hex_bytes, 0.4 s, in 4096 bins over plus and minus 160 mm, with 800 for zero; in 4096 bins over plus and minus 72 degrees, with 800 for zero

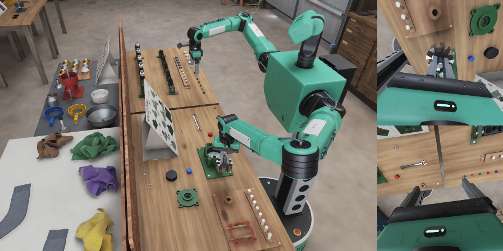R 42 789 1566, 0 100 0, -22 0 98, 110. L 170 912 901, 1 100 0, -98 1 18, 16. Base. Camera 1083, 0 62 78, 100 -1 0

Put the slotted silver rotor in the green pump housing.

80080580280080080000040296272D800800800FF8800800800
